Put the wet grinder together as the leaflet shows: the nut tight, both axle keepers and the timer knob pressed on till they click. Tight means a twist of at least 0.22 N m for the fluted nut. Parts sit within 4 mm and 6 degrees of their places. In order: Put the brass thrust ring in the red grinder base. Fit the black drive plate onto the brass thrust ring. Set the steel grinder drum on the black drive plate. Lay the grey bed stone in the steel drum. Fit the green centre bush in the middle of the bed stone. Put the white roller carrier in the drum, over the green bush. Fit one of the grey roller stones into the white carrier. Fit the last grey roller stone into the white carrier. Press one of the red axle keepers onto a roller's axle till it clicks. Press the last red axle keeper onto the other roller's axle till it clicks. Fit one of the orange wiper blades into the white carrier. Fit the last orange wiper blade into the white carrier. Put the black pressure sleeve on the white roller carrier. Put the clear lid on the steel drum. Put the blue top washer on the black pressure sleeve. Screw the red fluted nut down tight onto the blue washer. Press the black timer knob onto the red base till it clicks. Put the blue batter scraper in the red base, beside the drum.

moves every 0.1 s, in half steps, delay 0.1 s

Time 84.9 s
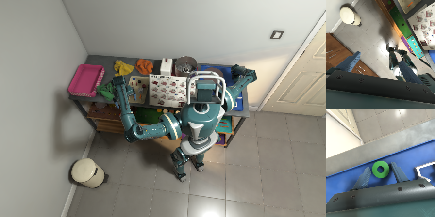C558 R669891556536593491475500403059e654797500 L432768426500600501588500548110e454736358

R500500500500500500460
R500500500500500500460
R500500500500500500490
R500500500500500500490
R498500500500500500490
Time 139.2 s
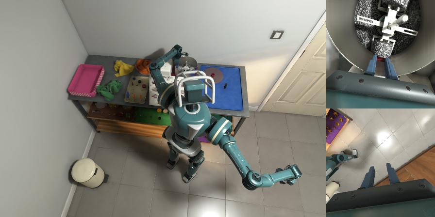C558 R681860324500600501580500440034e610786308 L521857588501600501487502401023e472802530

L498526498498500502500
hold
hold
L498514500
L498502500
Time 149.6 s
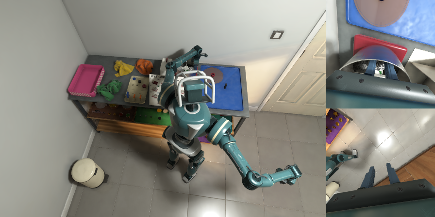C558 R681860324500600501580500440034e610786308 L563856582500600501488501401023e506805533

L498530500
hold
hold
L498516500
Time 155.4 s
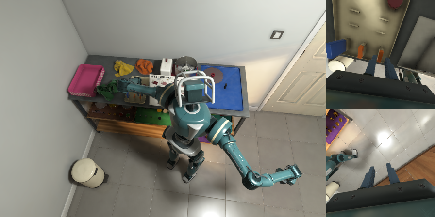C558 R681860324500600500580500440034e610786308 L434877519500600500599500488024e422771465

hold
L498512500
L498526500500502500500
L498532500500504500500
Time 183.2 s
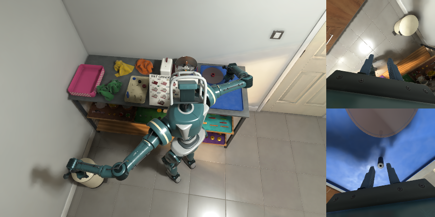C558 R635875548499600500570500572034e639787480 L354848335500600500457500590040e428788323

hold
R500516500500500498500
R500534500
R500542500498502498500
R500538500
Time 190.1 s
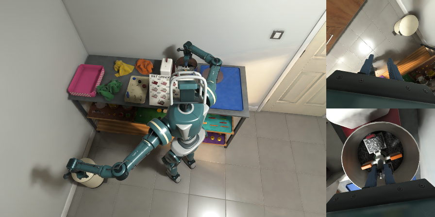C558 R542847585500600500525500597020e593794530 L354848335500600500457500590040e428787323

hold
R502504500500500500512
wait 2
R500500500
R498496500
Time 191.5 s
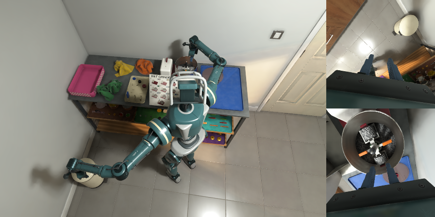C558 R556832585500600500533500594032e601790526 L354848335500600500457500590040e428787323

R598554503498518500500
R590566503500518500500
R580576503500518498500
R574582503500518500500
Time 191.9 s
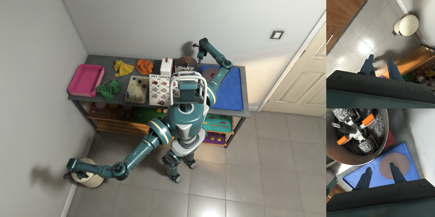C558 R576842586499600500545500589052e611791520 L354848335500600500457500590040e428787323

R570586503500518500500
R570588503500518500500
R568586503500518500500
R570588503502518500500
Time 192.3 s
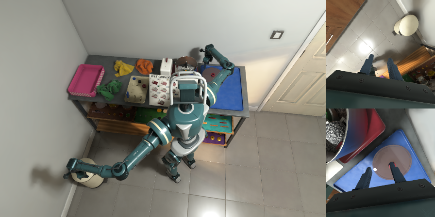C558 R593862587500600499558501582052e615794517 L354848335500600500457500590040e428787323

R568584503502516500500
R568582501502516498500
R556568501500514500500
R540550502500510500500e482514512
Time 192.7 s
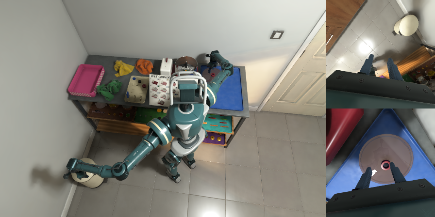C558 R607880587500600500567500574052e613798518 L354848335500600500457500590040e428787323

R520524502502506500500
R506506502
hold
hold
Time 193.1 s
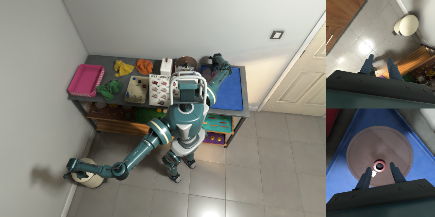C558 R611884588499600500570500571052e612799519 L354848335500600500457500590040e428787323

R498512498498500498500
R496524496
R496530496
R500528496
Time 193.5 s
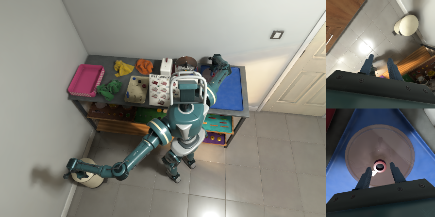C558 R610887587500600500570500571052e610800519 L354848335500600500457500590040e428787323

R502516498
hold
hold
R498500500500500500460
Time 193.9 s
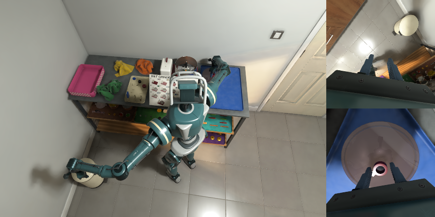C558 R610890587500600500570500571052e609801520 L354848335500600500457500590040e428787323

R500500500500500500460
R500500500500500500460
R500500500500500500460
hold
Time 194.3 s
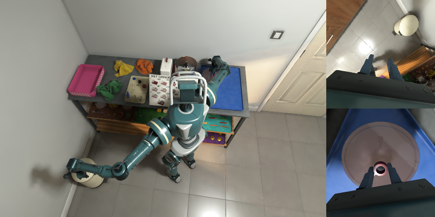C558 R610890587500600500570500571038e609801520 L354848335500600500457500590040e428787323

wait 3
R500478500
R500450500500496500500
R500420502500490500500
R498400502500484500500
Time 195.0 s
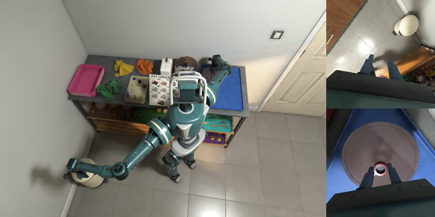C558 R610884587501600500569500573038e613797518 L354848336500600500457500590040e428787323

R496388502500478500500
R494384500500476502500
R482384500498476502500
R468388500498476500500
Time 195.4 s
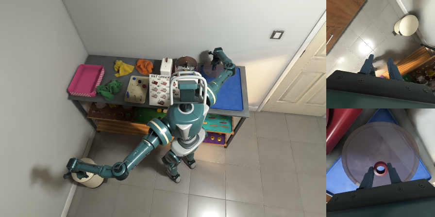C558 R610864587500600500558500581038e618793514 L354848335500600500457500590040e428787323

R448400501500476500500
R434408499500476500500
R418416499500476500500
R410426499498476500500
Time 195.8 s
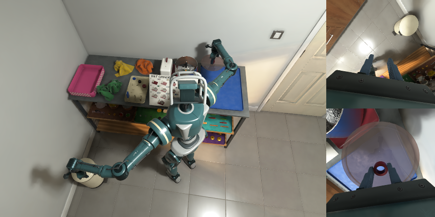C558 R599840587500600500541500591038e617790515 L354848335500600500457500590040e428787323

R402434499498476500500
R398442497500476500500
R394458495500474500500e456488531 Le500500502
R390476495500472502500
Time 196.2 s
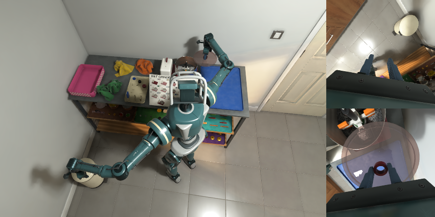C558 R578827586501600500525500597038e609789521 L354848335500600500457500590040e428787323

R386496497500472502500
R384512497500472500500
R396518497500476500500
R410518497500482500500
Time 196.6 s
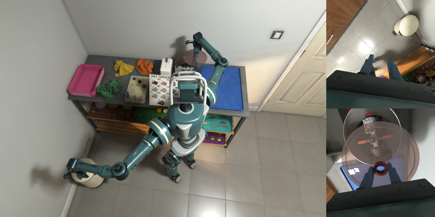C558 R555826586501600500505500600038e597789528 L354848335500600500457500590040e428787323

R434524497
R454534497
R476544498
R492544500
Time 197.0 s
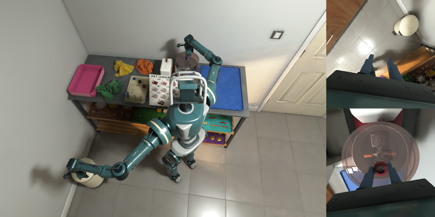C558 R542832585501600500499500600038e591791530 L354848335500600500457500590040e428787323

R500530500
hold
hold
hold
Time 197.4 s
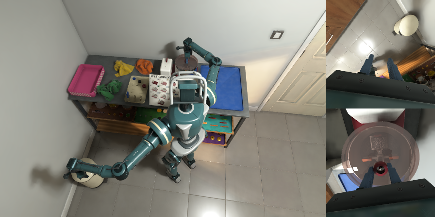C558 R542838585501600500499500600038e592792530 L354848335500600500457500590040e428787323

hold
hold
R502498500
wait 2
R500500500500498500500
hold
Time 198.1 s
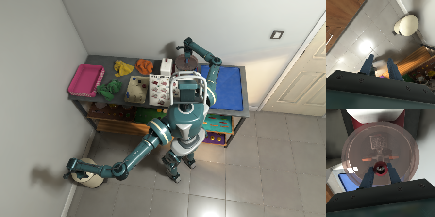C558 R542837585501600500499500600038e592792530 L354848335500600500457500590040e428787323

hold
R500508498500500502500
R500518498
R500524498
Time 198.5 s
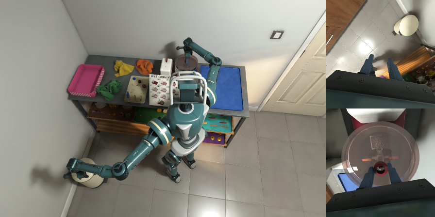C558 R542839585500600500499500600038e592793530 L354848335500600500457500590040e428787323

R500526500
R500524500
R500520500
R500512498
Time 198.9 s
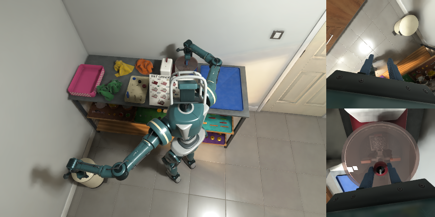C558 R542843585500600500499500600038e593794530 L354848335500600500457500590040e428787323

hold
hold
hold
R500504500498500500510
hold
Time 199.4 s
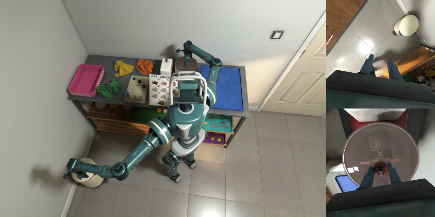C558 R542845585500600500499500600038e593794530 L354848335500600500457500590040e428787323

hold
hold
R500488500
R502468500
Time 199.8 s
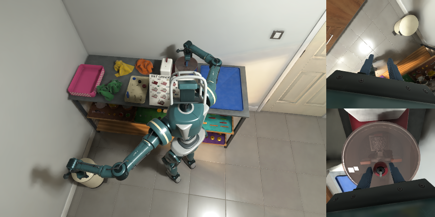C558 R542845585500600499499501600048e592794530 L354848335500600500457500590040e428787323

R512450486
R528444460
R541444440
R549448429
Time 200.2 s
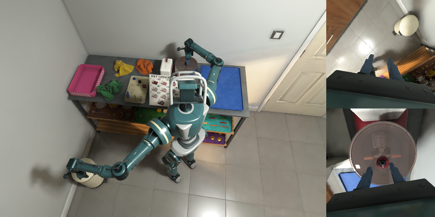C558 R544837581500600500499500600048e597792528 L354848336500600500457500590040e428787323

R543456437500500500512
R533466450
R522478468498500500500
hold
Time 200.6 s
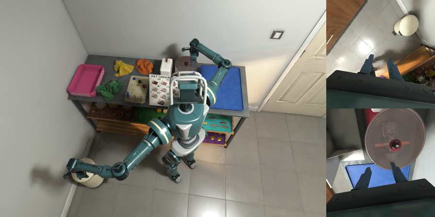C558 R553827569500600501499499600059e609790521 L354848335500600500457500590040e428787323

hold
hold
hold
hold
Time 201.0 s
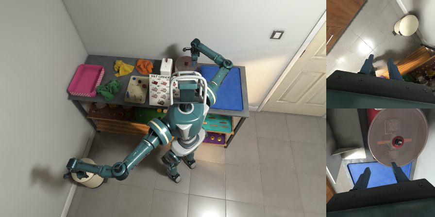C558 R554826567500600500499500600060e610790520 L354848335500600500457500590040e428787323

B500500497
B501501489
B502503477
B502505465
R500500500 B503506453
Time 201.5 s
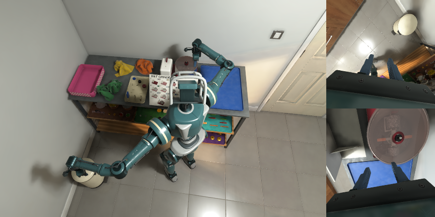C558 R560826566500600500503500600060e615790515 L350848343500600500461500592040e422787329

B504507443
B505508434
B505509428
B506509423
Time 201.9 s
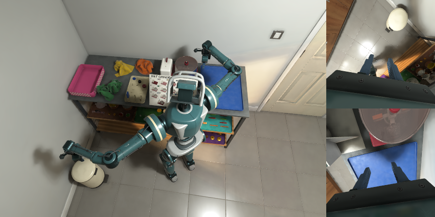C558 R580826559500600500517500599060e626790503 L340848369500600500474500597040e410787343

B506509419
B506509419
B506509421
B506510422
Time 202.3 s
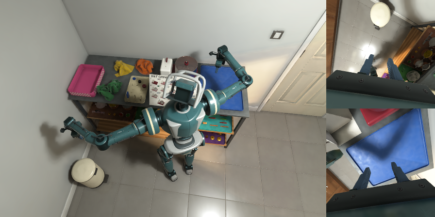C558 R611826541499600500542500591060e643790471 L331848419500600500500500600040e390787379

B506509428
B505508434
B504507442
B503506452
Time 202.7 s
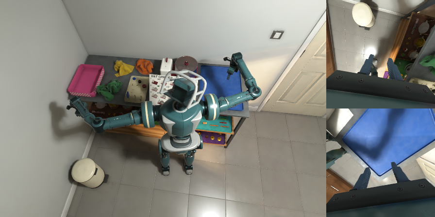C558 R632826522500600500559500580060e648790448 L332848459500600500520500598040e383787407

B503504463
B502503475
B501501488
B500501493
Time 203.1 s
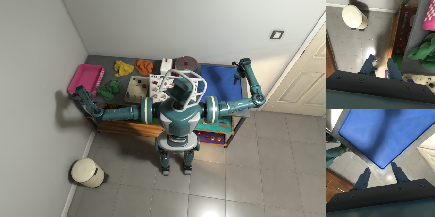C558 R640826511499600500567500574060e650790438 L336848478500600500530500595040e382787418

B499502488
B499504475
B499505462
B499507451
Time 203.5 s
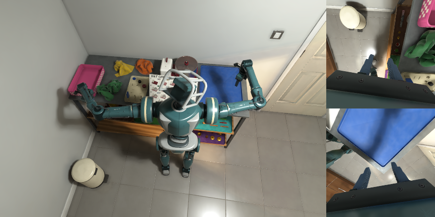C558 R643826506500600500570500572060e650790434 L338848483500600500533500594040e381787422

B498508442
B498510433
B498510427
B498511422
